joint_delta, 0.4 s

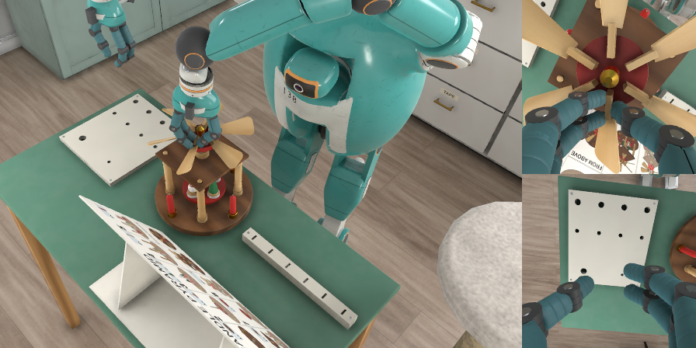R joints 66 115 -47 122 113 -86 -58, 321 -414 243, 0 0 -100, 4 100 0, 28, tips 0 -23 145, 12 22 146, -12 22 146. L joints 145 17 -122 82 -27 55 167, 410 -117 212, -2 -8 -100, -30 95 -7, 1, tips 0 9 145, 12 -9 147, -12 -10 146. Torso joints 471. Base. Camera 1000 376 976, -58 -33 -75, -54 84 4

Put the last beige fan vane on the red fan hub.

R500500500500500500500501t500500500i500500500m500500500 L518513493542490449518499t500490495i500509496m500508497 B500500500
